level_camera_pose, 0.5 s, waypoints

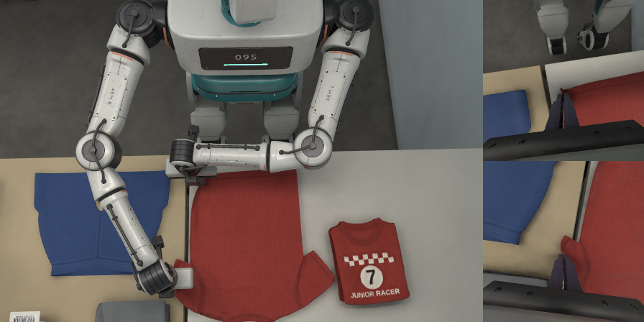R -184 1231 36, 4 100 0, 100 -4 3, 4. L -131 1232 318, 5 100 0, 100 -5 2, 5. Base. Camera 1246, -1 96 29, 100 1 0
R454808259504600500600496503004 L467808329505600500600495502005 B500500500

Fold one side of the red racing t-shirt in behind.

R460800260503600500600497503000 L470805329499600500600501502000
